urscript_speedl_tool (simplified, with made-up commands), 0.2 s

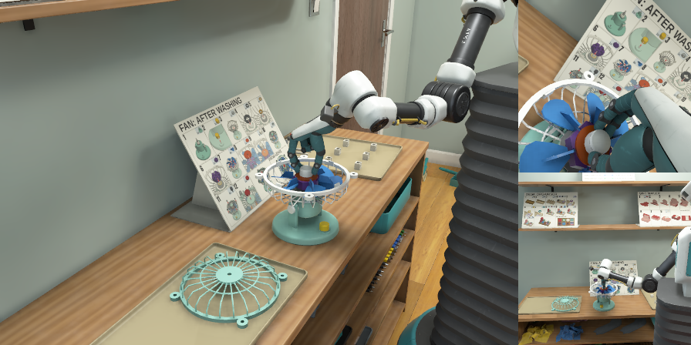R 102 459 1048, -1 100 -1, -85 0 53, 24, tips 15 25 125, 24 64 125, 7 64 125, -10 42 56, -22 42 51. Base. Camera 627, -1 41 91, 100 2 0

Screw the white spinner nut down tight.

speedl(in_tool([-0.002, 0.000, 0.000, 0.03, -0.01, 1.62]), a=5)
rq_move(230)
set_thumb([0.000, 0.000, 0.000])
set_index([0.000, 0.000, 0.000])
set_middle([0.000, 0.000, 0.000])
set_ring([0.000, 0.000, 0.000])
set_little([0.000, 0.000, 0.000])
set_base([0.000, 0.000, 0.00])
